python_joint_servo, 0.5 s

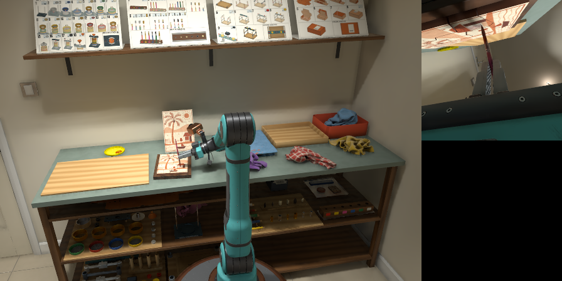R joints -35 -4 129 77 78 -123, 341 456 93, -51 80 -31, -84 -54 0, 6. Base. Camera -957 -462 905, 79 45 -42, 48 -88 -3
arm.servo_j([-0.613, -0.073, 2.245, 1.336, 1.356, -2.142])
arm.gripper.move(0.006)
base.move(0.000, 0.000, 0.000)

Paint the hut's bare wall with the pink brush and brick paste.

arm.servo_j([-0.612, -0.036, 2.206, 1.327, 1.356, -2.139])
arm.gripper.move(0.000)
